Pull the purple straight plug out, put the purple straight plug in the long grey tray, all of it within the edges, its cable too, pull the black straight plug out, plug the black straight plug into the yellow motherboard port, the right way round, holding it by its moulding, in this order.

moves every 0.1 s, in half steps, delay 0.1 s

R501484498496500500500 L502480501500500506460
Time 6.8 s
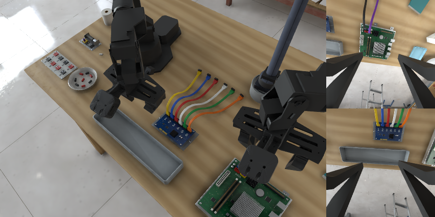C556 R472642346500600502583501444066 L541633305502600500582498443066

L502480501500506506460
L503480503500516506460
L504484508500536506467
L505488510500558506500
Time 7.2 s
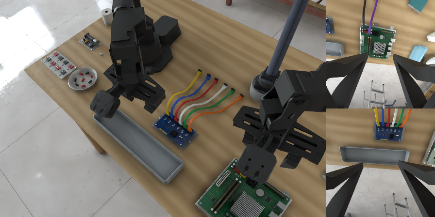C556 R472642346500600502583502444066 L541633305502600500579498439043

L503494514499584508500
L502496518499606508500
L501498520501620509500
L501500520501626509500
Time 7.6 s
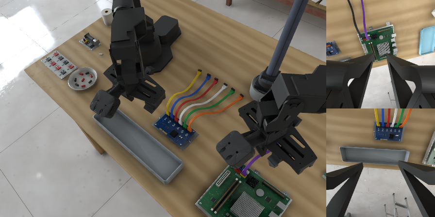C556 R472642346500600502583502444066 L541637307502600500542499409023

L499502519501630509500
L499502521501630509500
L499504521499630508500
L499506521499630508500
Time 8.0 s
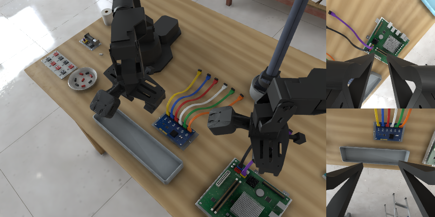C556 R472642346500600502583502444066 L540642309502600500470501405023

L497510520500630506500
L496514518500630506500
L496518516500630504500
L496522518500630504500
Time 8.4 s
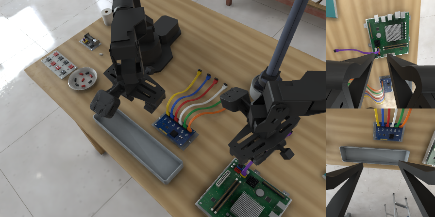C556 R472642346500600502583502444066 L539647311501600500413501451023

L496522518501630503500
L495522519501630503500
L495528519501624503500
L496532518500612504500
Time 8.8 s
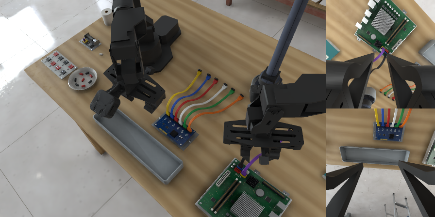C556 R472642346500600502583502444066 L539651313501600500403501523023

L494542515500588504500
L496552511501562503500
L495554507499536502500
L498546506
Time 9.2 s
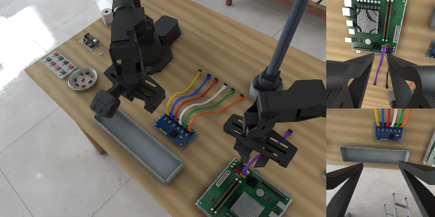C556 R472642346500600502583502444066 L538659315500600500424500566023

L499530504
hold
hold
hold
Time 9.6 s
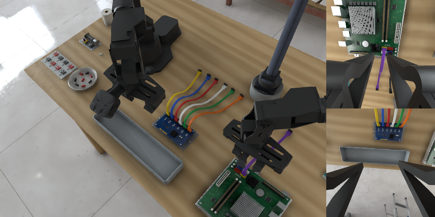C556 R472642346500600502583502444066 L538665315500600500427500568023

hold
L497500503503500503500
L497512503505500504500
L497528503509498503500
L497540503511496504500
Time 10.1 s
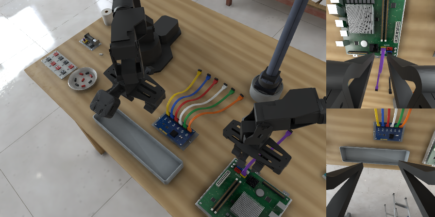C556 R472642346500600502583502444066 L538667316500600501427499568023

L496550500511494504500
L496552500509494505500
L496546500507496505500
L496538499
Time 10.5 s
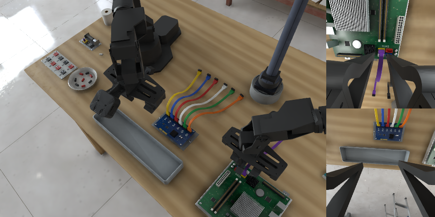C556 R472642346500600502583502444066 L537676316499600507425495566023

L497524497
L495516496
hold
hold
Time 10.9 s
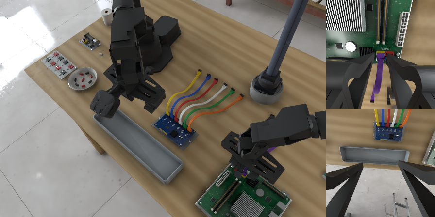C556 R472642346500600502583502444066 L537680316498600508425493566023

hold
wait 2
L501496498500500500477
hold
hold
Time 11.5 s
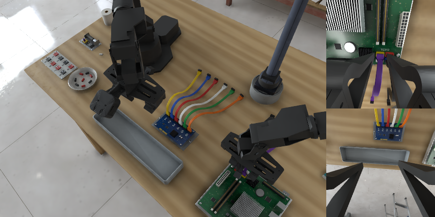C556 R472642346500600502583502444066 L537681316498600508425493566022

hold
hold
hold
hold
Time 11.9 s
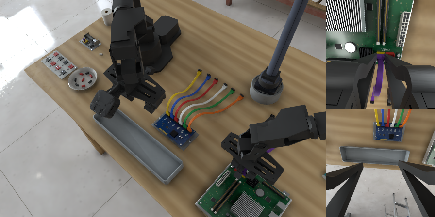C556 R472642346500600502583502444066 L537681316498600508425493566013

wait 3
L489468500501500509500
L483444500501500513500
L482432502501500515500
L484424503
L489420507500500513500
L494416511500500511500
L499400515
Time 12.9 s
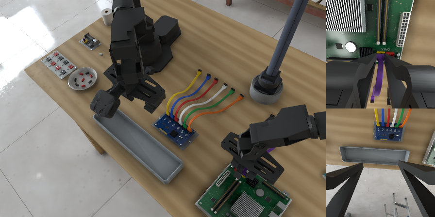C556 R472642346500600502583502444066 L537680316498600508425494566013

L503388520501502509500
L506382524
L509366527501504509500
L510346525
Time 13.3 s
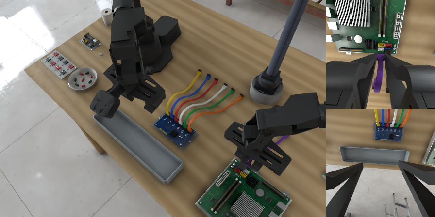C556 R472642346500600502583502444066 L539669318499600508425494566013

R501486498494498498480 L513330524502504511500
R503484499492490493500 L514320520502504511500
R504484500488478487500 L513316516
R511486500482458474500 L505330510504496512500
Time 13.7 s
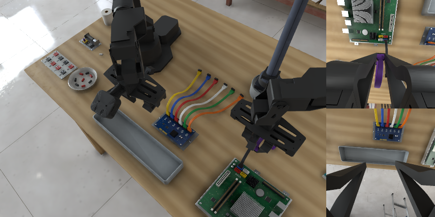C556 R473642346501600502585500447050 L542648321499600509426493567013

R517486500473440462500 L492348505507486511500
R524488498466426453500 L480366501513472511500
R531490497459420449500 L471388498518460509500
R534492495448420449500 L462404492524444509500
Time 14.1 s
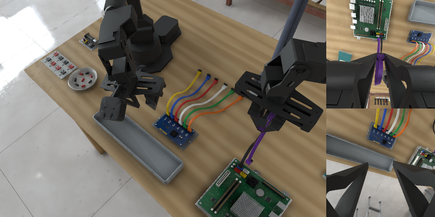C556 R476643346521598495596478480046 L540627323495599512421489560013

R538492495438426449500 L455420490531432509500
R539492493426434453500 L446440491540418508500
R541492492415442458500 L440458491547408507500
R542492490407454470500 L435468491552402504500
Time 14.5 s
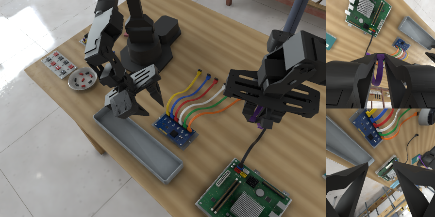C556 R482646345551584483583456533046 L533618322486596525404481522013

R543492488401466480500 L433468490555400501500
R548492486398480494500 L443464494556408499500
R550498480401492504500 L453460495551418500500
R557514468424502508500 L463466495545430500500
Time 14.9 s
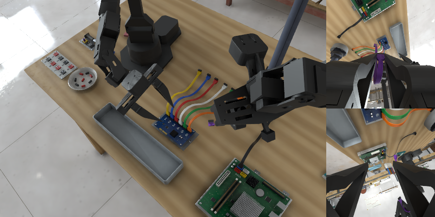C556 R488648343565562456568478570046 L523616321470587540408485463013

R560530458450506507500 L472464496538440501500
R551528455 L482458498531454503500
R538524461 L488458498524466505500
R520508473496504499500 L497458497517478506500
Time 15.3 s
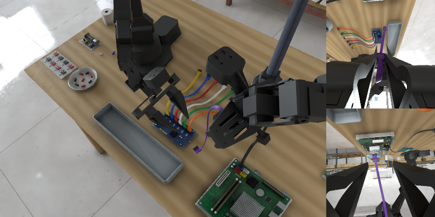C556 R497653337562551440569501572046 L517617320461580545425500434013

R511492481494502498500
hold
hold
hold
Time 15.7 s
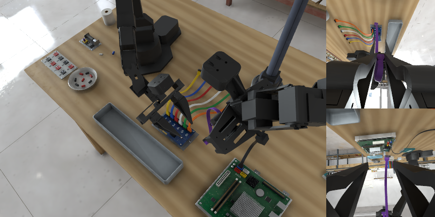C556 R499655336561551440570500571046 L515617320458578547429504430013

hold
hold
hold
hold
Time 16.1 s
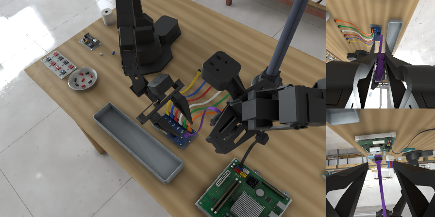C556 R499655336561551440570500571046 L515617320458578547429504430013

hold
hold
hold
hold
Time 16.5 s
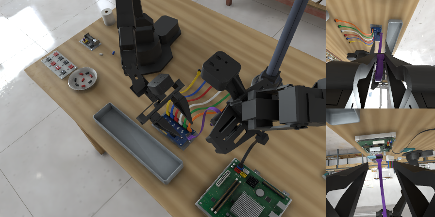C556 R499655336561551440570500571046 L515617320458578547429504430013

hold
hold
hold
hold
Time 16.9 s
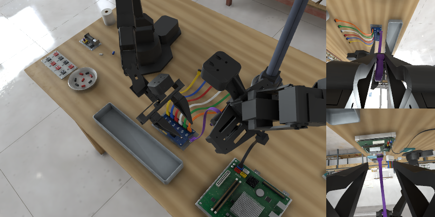C556 R499655336561551440570500571046 L515617320458578547429504430013

hold
hold
hold
hold
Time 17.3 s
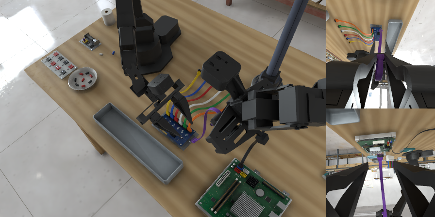C556 R499655336561551440570500571046 L515617320458578547429504430013

hold
hold
hold
hold
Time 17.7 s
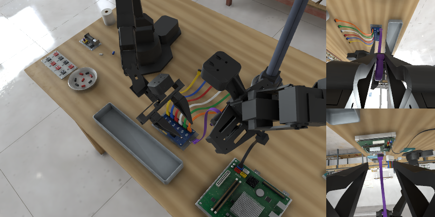C556 R499655336561551440570500571046 L515617320458578547429504430013

hold
hold
hold
hold
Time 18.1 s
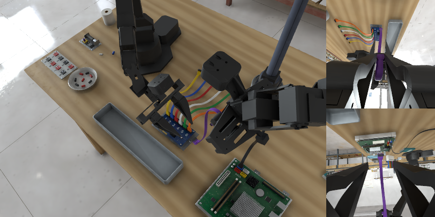C556 R499655336561551440570500571046 L515617320458578547429504430013

hold
hold
hold
hold
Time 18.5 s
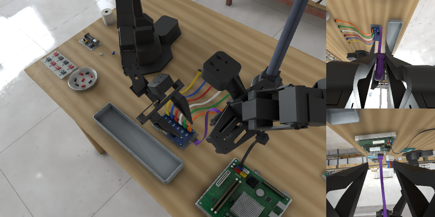C556 R499655336561551440570500571046 L515617320458578547429504430013

hold
hold
hold
hold
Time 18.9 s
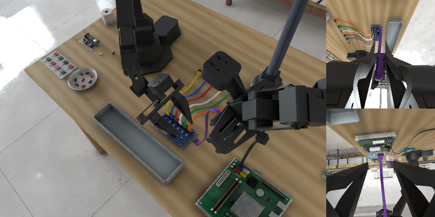C556 R499655336561551440570500571046 L515617320458578547429504430013

hold
hold
hold
hold
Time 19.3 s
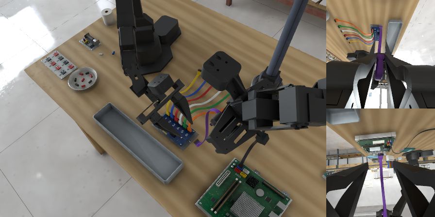C556 R499655335561551439570500571046 L515617320458578547429504430013

hold
hold
hold
hold
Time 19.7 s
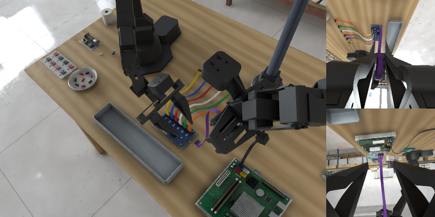C556 R499655335561551439570500571046 L516617320458578547429504430013

hold
hold
hold
R505484491
R511488487
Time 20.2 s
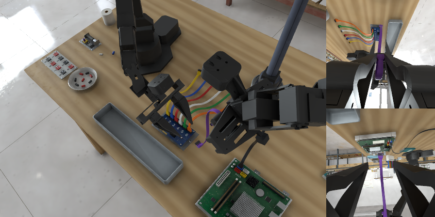C556 R499655335561551439570500571046 L516617320458578547429504430013

R518496479496498500488
R533508468
R544516456
R547518453
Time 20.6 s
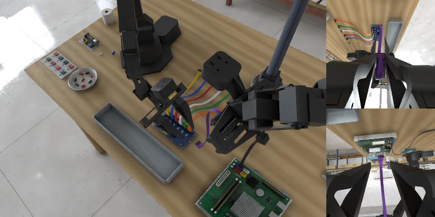C556 R501658333561551440570500572034 L516617320458578547429504430013

R547516453
R541508460
R534502466
R522492474
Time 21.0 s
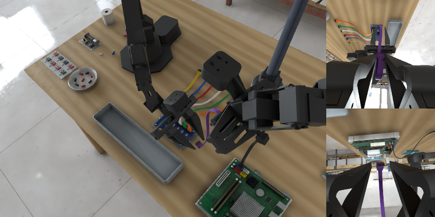C556 R507663328562551440569501572034 L516617320458578547429504430013

hold
hold
R507480488494500498466
hold
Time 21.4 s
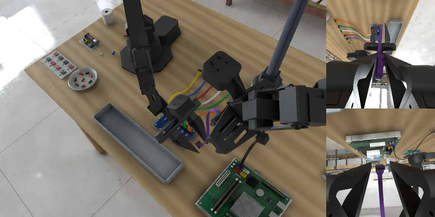C556 R509664326561551440570500572034 L516617320458578547429504430013

hold
hold
hold
hold
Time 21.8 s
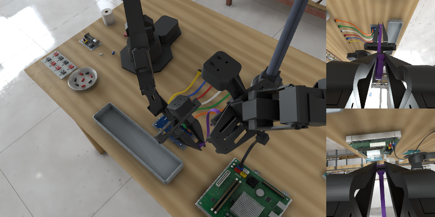C556 R509665326561551440570500572013 L516617320458578547429504430013

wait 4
R494474500495502502500 L503474503499500508500
R479470509496504505500 L498488506498502506500
R461470526500506513500 L491500507496502505500
R440472542501506520500 L486512508494502504500
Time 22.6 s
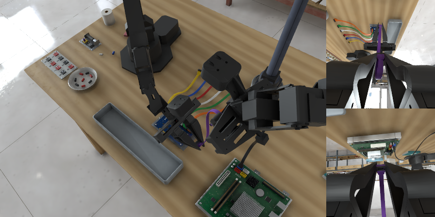C556 R508665327560553440570501571013 L515617320458578546429503429013

R416478554503508531500 L475524510492500505500
R397482564505506538500 L468532512488498508500
R386484571507506545500 L460546511485496507500
R379486573508506548500 L453556511482496508500
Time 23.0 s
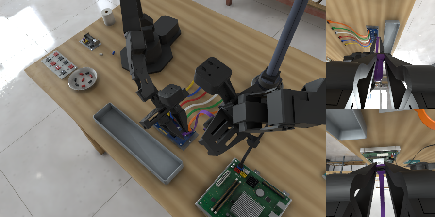C556 R496664336549565442572507569013 L511622320456579542430499429013

R376490571507506550500 L448566508480496508500
R373494568509504550500 L442572508478494509500
R368498562509504550500 L435578508475494510500
R367502560510506548500 L431580509474492514500
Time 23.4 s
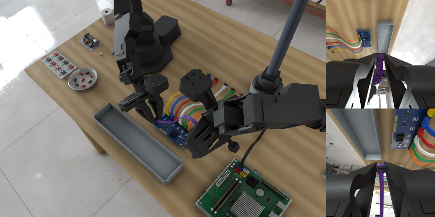C556 R477665347528579446571521567013 L503635321453582532433490427013

R365506555510508548500 L425586513471492515500
R365512548511508547500 L419590513468492516500
R368526541513508545500 L414598513468494516500
R375544537515508542500 L412600512468494516500
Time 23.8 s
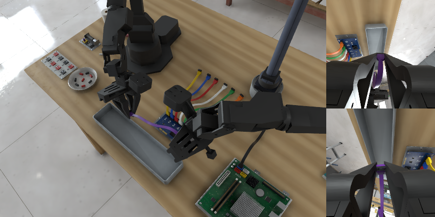C556 R456668356505587451566533567013 L492653321449585516437476427013

R389564534515508542500 L422600510473494516500
R409582528514506537500 L436600506478494513500
R435586519509504529500 L456590503485496512500
R460580511 L472576500490496509500
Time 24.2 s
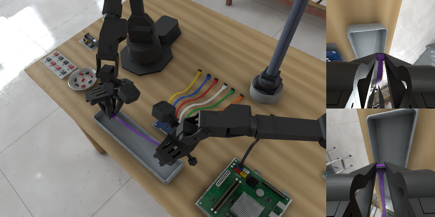C556 R440678361484590459562541567013 L481675323446584502440463429013

R477562504 L484550498495498507500
R487544501 L492534497
R492524499 L494512498
hold
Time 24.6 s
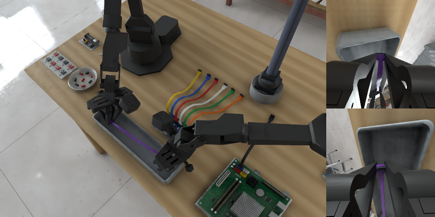C556 R436689362480590460560543568013 L479686322445583500441460430013

R496502499
hold
R496498499498502499512 L494482498500498504514
hold
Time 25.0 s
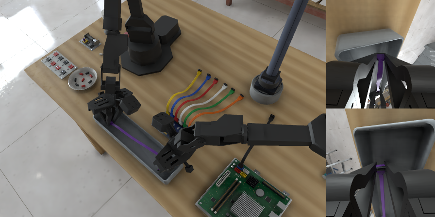C556 R436690362480590460559543568013 L479687322445583500441460430013

hold
R499500502
hold
hold
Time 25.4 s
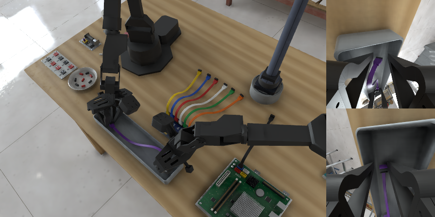C556 R436689362480589460560544567024 L479687322445583499441460430027

hold
hold
R503486503499498502500 L497450503501500509500
R509472505 L499420508500500511500
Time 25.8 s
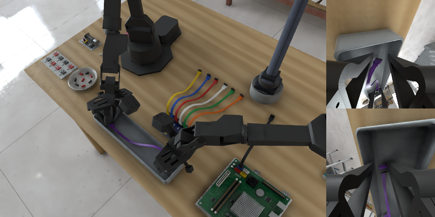C556 R436689362480589460560544567024 L479687322445583499441460430027

R514454514497496501500 L505390515
R518434515 L509366522501500513496
R517416517493496502500 L510346531501502513500
R515402518 L510336531501506513500
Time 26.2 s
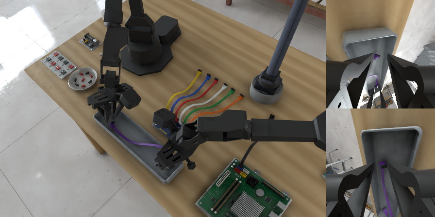C556 R437684364480589460559544568025 L481681323445583499442460429023

R514390524 L514326526497510514500
R511382528494500500500 L521314518494516515500
R508380524 L545324506485532505500
R507392522 L572352497477550494500
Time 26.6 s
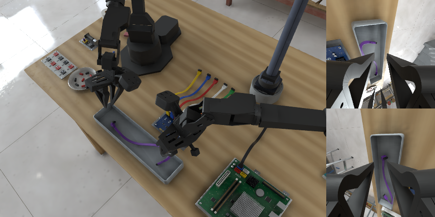C556 R439670370480589460558544569025 L484665326445583500437459434023

R503412514 L595386492468564484500
R502434507 L607416488467572479500
R500454500 L613432484468576477500
L615440483472580477500
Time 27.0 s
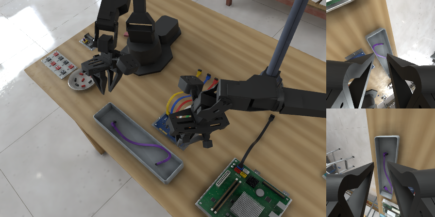C556 R440659373480589460558544568025 L498654326456590503414459470023

R498474493493498502500 L614448485477582476500
L614454486481582476500
L612464486485584477500
L609470487489584479500
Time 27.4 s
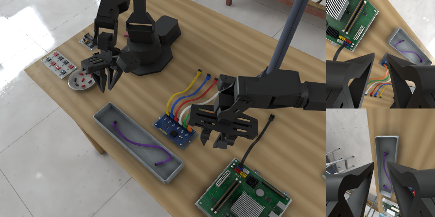C556 R441658374481589460558544569025 L516652325475597507405474519023

L601480486492578480500
L590490486496568482500
L566512488498550489500
L544530491498530493500
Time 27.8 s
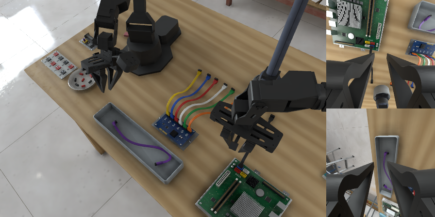C556 R441658374481589460558544569025 L531654323493599509420489559023

L522540493499514497500
L508536495500506500500
L501520496
hold
